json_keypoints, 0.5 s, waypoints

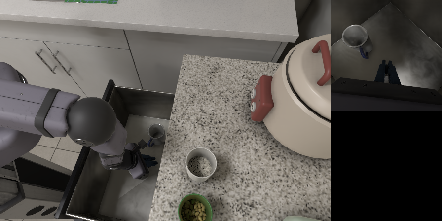R 346 -169 503, 41 -5 -91, -12 -99 0, 11. Camera 329 -420 1386, 20 43 -88, 83 -55 -8
{"arm": {"points": [296.7, -162.7, 612.8, 347.3, -153.3, 503.4, 343.7, -183.8, 503.4]}}

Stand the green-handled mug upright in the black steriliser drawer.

{"arm": {"points": [295.5, -162.4, 607.3, 348.1, -133.0, 497.6, 339.9, -203.3, 497.7]}}
